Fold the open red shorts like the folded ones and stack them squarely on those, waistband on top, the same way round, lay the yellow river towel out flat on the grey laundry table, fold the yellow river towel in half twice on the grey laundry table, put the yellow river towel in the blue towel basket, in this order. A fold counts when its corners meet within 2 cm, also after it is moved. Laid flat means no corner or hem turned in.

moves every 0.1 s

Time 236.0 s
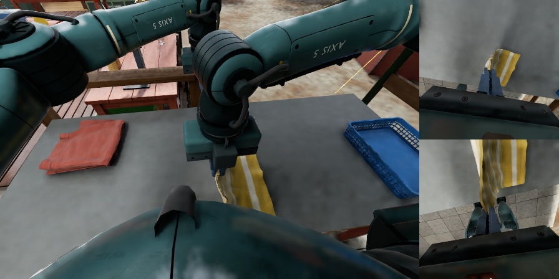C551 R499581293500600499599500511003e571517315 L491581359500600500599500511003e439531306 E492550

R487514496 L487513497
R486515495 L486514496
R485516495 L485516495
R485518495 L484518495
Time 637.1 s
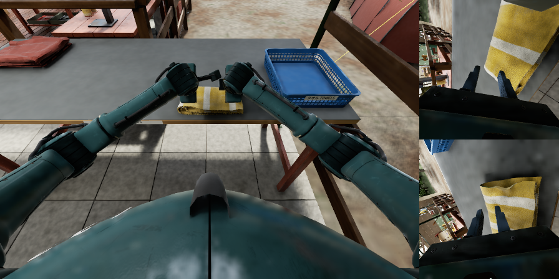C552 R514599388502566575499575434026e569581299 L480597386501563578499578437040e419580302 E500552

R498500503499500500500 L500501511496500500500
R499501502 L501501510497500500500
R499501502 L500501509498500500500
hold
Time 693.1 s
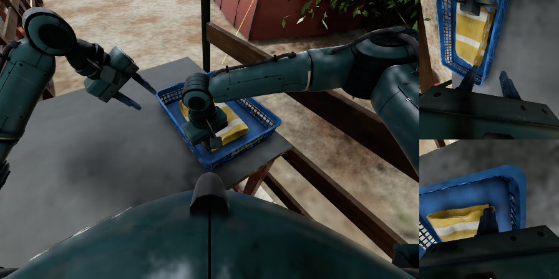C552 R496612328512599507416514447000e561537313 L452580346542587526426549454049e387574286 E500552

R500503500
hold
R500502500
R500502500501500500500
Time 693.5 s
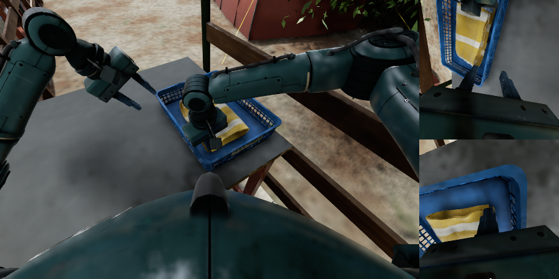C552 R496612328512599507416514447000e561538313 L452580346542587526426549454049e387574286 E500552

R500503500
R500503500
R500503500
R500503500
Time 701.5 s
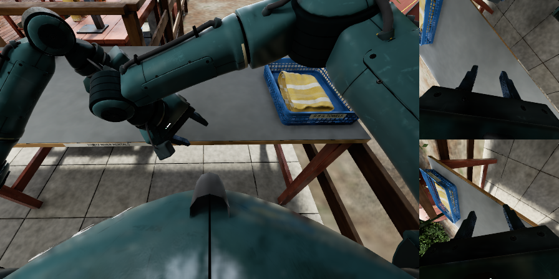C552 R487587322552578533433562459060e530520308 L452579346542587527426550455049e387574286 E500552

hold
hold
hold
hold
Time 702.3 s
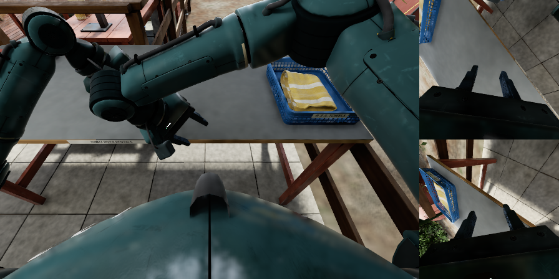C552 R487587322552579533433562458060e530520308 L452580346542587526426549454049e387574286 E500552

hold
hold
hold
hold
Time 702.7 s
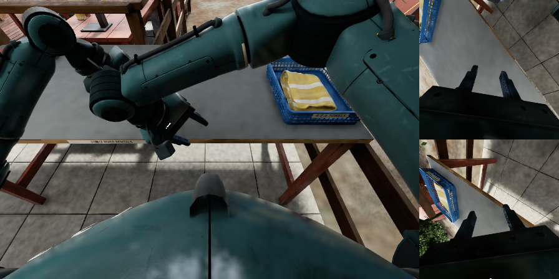C552 R487587322552579533433562458060e530520308 L452580346542587526426549454049e387574286 E500552

done
